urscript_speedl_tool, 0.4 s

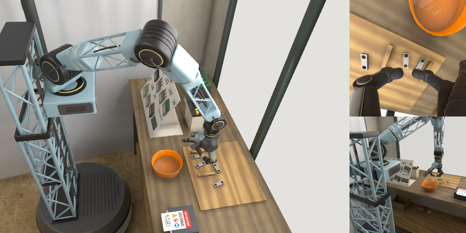R 225 1087 883, -4 100 5, -55 -6 83, 18, tips 0 -22 158, 30 124 157, 0 20 160, -30 125 157. Base. Camera 1168, 5 68 73, 100 -8 0

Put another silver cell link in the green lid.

speedl(in_tool([0.009, -0.014, 0.067, 0.00, -0.01, 0.02]), a=5)
rq_move(224)
set_thumb([0.000, 0.000, 0.000])
set_index([0.000, 0.000, 0.000])
set_middle([0.000, 0.000, 0.000])
set_ring([0.000, 0.000, 0.000])
set_base([0.000, 0.000, 0.000])
